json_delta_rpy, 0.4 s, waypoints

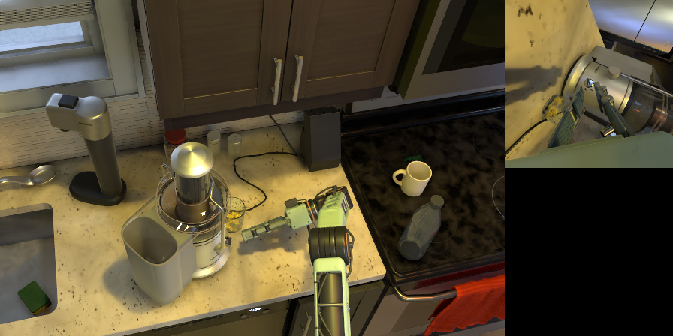R 606 35 89, -2 96 -29, -60 22 77, 26. Base. Camera -204 305 1553, 57 -18 -80, -25 -97 5

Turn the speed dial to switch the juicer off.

{"arm": {"position": {"x": -2.2, "y": 23.3, "z": -11.0}, "grip": 0.14}, "base": {"forward": 0.5, "left": 0.0, "turn_left": 0.0}}
